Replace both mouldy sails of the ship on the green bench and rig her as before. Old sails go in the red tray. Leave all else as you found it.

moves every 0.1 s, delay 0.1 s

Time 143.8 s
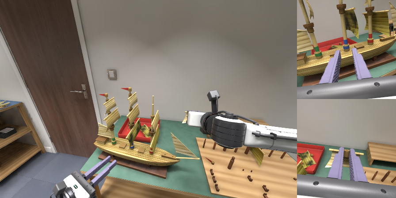C524 R548559366514529595599503485015e611540286 L455615345555509583583500444030e384598223

R463460499518497497500
R463460499517497497500
R464462498514498497500
R466466498511498498500
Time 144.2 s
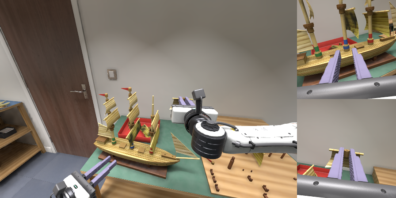C524 R533543366510505599599502490015e601540294 L455615345555509583583500444030e384598223

R473472498508499499500
R481481499505499499500
R490490500
hold
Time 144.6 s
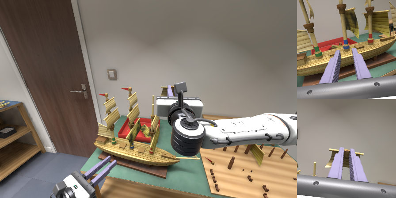C524 R521531365508492599600500492015e590537301 L455615346555509583583500444030e384598223

hold
hold
R491503501
R482505502
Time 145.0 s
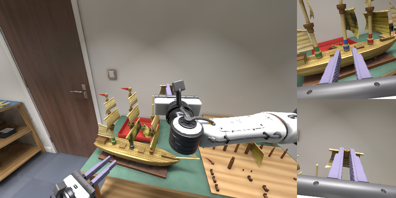C524 R520530365508492599600500492015e590536301 L455615345555509583583500444030e384598223

R477506504e476498509
R476507504e475499509 Le500500500
R477506503
R479506503
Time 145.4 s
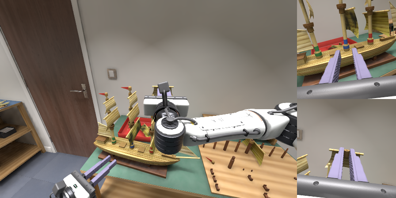C524 R511532367508492599600500492015e580536305 L455614345555509583583500444030e383597223

R482507503
R486506502
R492503501
R498501500
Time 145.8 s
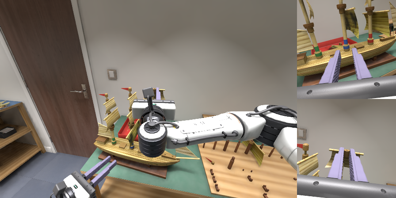C524 R503536368508492599600500492015e572538307 L455615345555509583583500444030e384598223

hold
hold
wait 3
R500499501
hold
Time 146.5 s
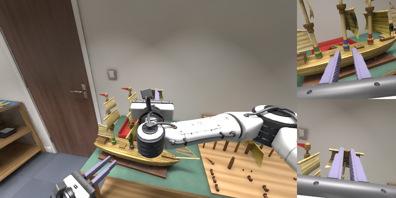C524 R502536368508492599600500492015e572538307 L455615345555509583583500444030e384598223

hold
hold
R500501500
R500503500
R500505500
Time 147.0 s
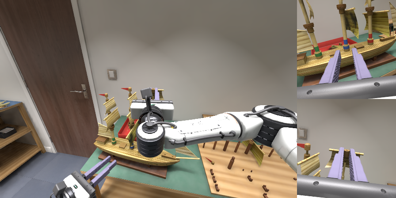C524 R502536368508492599600500492015e572538307 L455615345555509583583500444030e384598223

R500505500
R500505500
R500505500
R500504500499500499500
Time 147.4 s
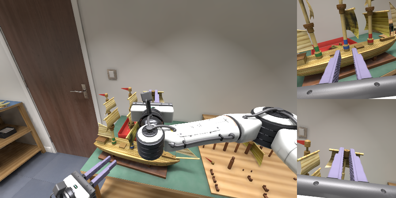C524 R502539368508492599600500492015e572540308 L455615345555509583583500444030e384598223

R500503500
R500502499500500500500
R500503500
R499503500
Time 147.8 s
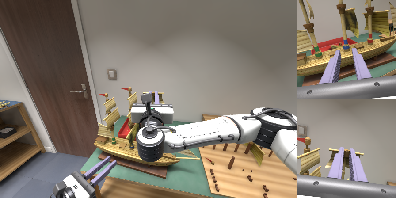C524 R502540368508492599600500492015e572540308 L455615345555509583583500444030e384598223

R500503500
R500503500
R500505500
R500506500
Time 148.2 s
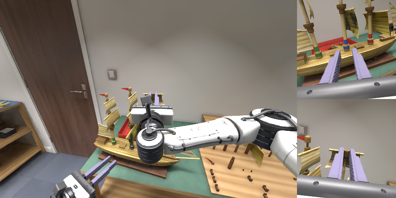C524 R502541368508493599600499492015e571541308 L455615345555509583583500444030e384598223

R500505500
R500505500
R500505500
R500505500
